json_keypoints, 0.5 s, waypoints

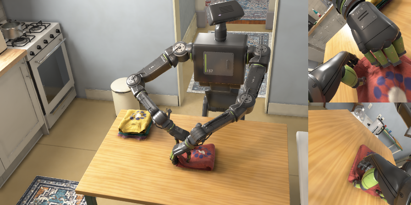R 412 -138 20, 1 7 -100, 0 100 7, 41, tips 15 18 125, 21 75 125, 4 74 125, -13 75 122, -28 78 109. L 522 -126 20, -2 6 -100, 0 100 6, 41, tips 15 -19 124, 21 -74 125, 4 -74 125, -13 -75 122, -28 -78 109. Base. Camera 1868 238 1352, -78 -28 -56, -28 96 -9
{"right": {"points": [410.8, -146.2, 139.5, 411.7, -168.2, 17.6, 411.9, -107.0, 22.0], "thumb": [15.2, 17.9, 124.6], "index": [20.8, 74.7, 125.4], "middle": [4.0, 74.0, 124.8], "ring": [-12.6, 74.7, 121.7], "little": [-27.8, 78.0, 109.4]}, "left": {"points": [524.3, -133.5, 140.2, 522.5, -96.2, 22.2, 522.4, -156.8, 18.7], "thumb": [14.7, -18.6, 124.0], "index": [20.8, -74.5, 125.4], "middle": [4.1, -74.2, 125.5], "ring": [-12.5, -74.7, 121.5], "little": [-27.9, -78.2, 109.4]}, "base": [0.0, 0.0, 0.000]}

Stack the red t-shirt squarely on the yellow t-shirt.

{"right": {"points": [411.0, -136.1, 137.6, 411.0, -151.6, 16.4, 411.1, -106.0, 19.2], "thumb": [15.2, 25.6, 124.7], "index": [20.8, 65.2, 125.4], "middle": [4.1, 64.6, 125.0], "ring": [-12.6, 65.2, 121.7], "little": [-27.8, 69.3, 109.4]}, "left": {"points": [523.9, -123.5, 138.1, 522.1, -93.6, 19.6, 522.0, -140.0, 17.0], "thumb": [14.7, -24.0, 124.9], "index": [20.8, -65.1, 125.5], "middle": [4.1, -64.8, 125.5], "ring": [-12.5, -65.2, 121.6], "little": [-27.0, -69.5, 109.4]}}
